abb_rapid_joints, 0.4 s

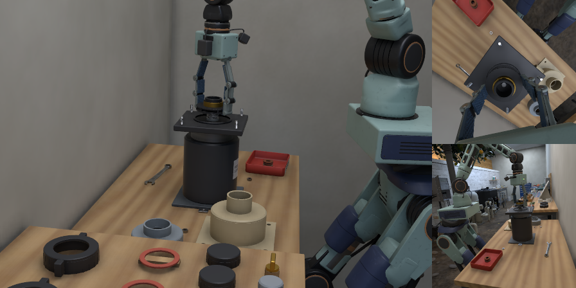R joints -35 27 -52 113 27 53 104, 459 -58 255, 0 0 -100, -70 71 0, 86. Torso joints 353. Camera 507 1360 571, -4 -96 -28, -100 3 4
MoveAbsJ [-35.1,26.7,-52.4,112.7,26.6,53.1,104.4], vmax, fine, tool0;
g_MoveTo 86.0;
Set_torso [353.1];

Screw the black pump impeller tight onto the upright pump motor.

MoveAbsJ [-39.7,30.3,-59.4,112.5,32.0,55.5,132.5], vmax, fine, tool0;
g_MoveTo 96.6;
